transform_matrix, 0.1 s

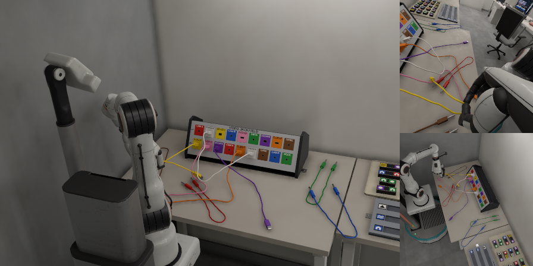R 375 156 120, 31 8 -95, -44 -87 -22, 0, tips 25 56 155, 27 74 157, 9 64 89, -14 61 80, -31 59 72. Base. Camera -1021 -693 1178, 79 36 -50, 38 -92 -7
matrix: 0.845 -0.437 0.310 0.375 -0.481 -0.873 0.080 0.156 0.235 -0.217 -0.947 0.120; gripper: 0.000; thumb: 0.025 0.056 0.155; index: 0.027 0.074 0.157; middle: 0.009 0.064 0.089; ring: -0.014 0.061 0.080; little: -0.031 0.059 0.072
base: 0.000 0.000 0.000

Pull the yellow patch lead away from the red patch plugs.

matrix: 0.884 -0.351 0.310 0.394 -0.411 -0.898 0.158 0.178 0.223 -0.267 -0.938 0.155; thumb: 0.026 0.066 0.149; index: 0.028 0.063 0.151; middle: 0.009 0.063 0.090; ring: -0.015 0.061 0.079; little: -0.030 0.059 0.073
